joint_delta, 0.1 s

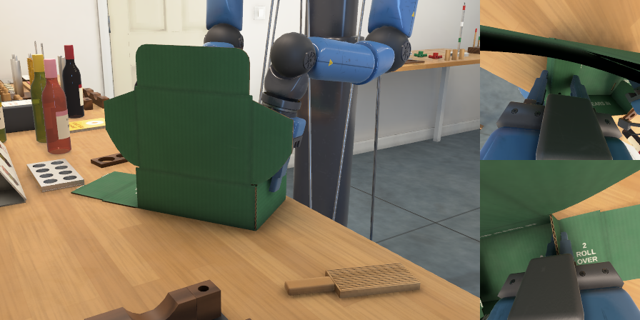R joints -12 -3 90 -6 -60 13, 507 -148 20, 46 1 -89, 1 -100 0, 6. L joints -17 3 96 8 -88 19, 467 67 69, 14 -18 -97, 2 -98 19, 47. Torso joints 771. Base. Camera 1227 413 371, -85 -43 -30, -46 89 0

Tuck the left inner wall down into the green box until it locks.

R501504479502516496494 L458487493410549535495 T499 B500500500
